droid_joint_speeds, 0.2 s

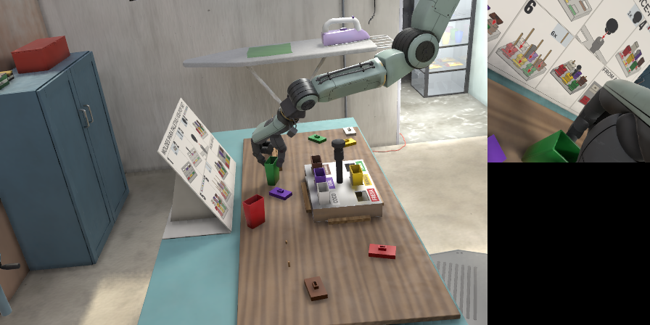R joints -38 22 63 -34 -63 42, 618 299 84, 1 -21 -98, 100 3 0, 14, tips 20 33 149, 20 79 150, 8 53 89, -13 49 79. Torso joints 827. Base. Camera 102 1487 724, 41 -80 -44, -91 -40 -12

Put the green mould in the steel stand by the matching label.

[0.00, 0.00, 0.01, 0.00, 0.00, 0.00, 1.00, 0.002, 0.043, -0.013, 0.007, -0.046, -0.014, 0.002, 0.000, -0.013, 0.000, 0.000, -0.016, 0.000, 0.000, 0.000, 0.00]
